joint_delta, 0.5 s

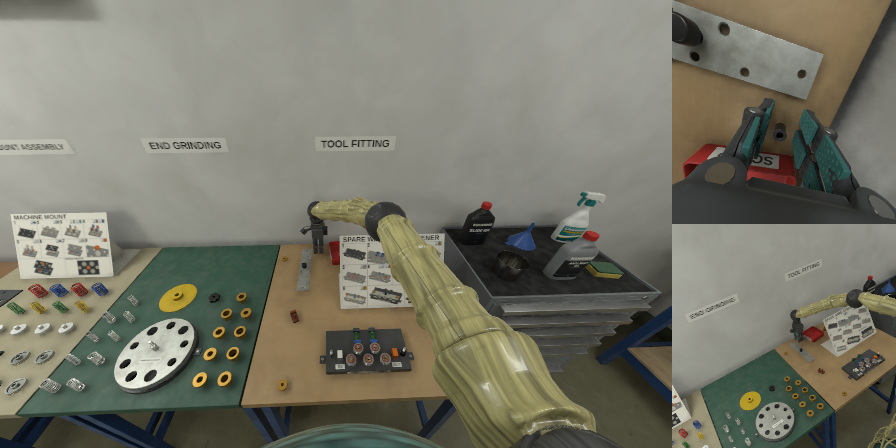R joints 88 13 48 38 -55 -63 -57, 1008 -199 910, 0 1 -100, 97 -26 0, 36. Torso joints 832. Base. Head -17 36. Camera 135 -26 1697, 78 -24 -58, -29 -96 0

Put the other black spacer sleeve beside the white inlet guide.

R495497499494501502498473 B500500500 E501500
